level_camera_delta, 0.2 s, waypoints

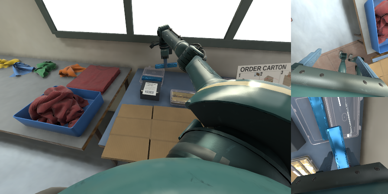R 144 337 704, 19 98 9, 14 -11 98, 43. L -501 230 50, 0 100 0, 73 0 68, 110. Base. Head -43 43. Camera 466, 0 68 73, 100 0 0

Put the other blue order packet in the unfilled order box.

R450504475494504510496 L500500500
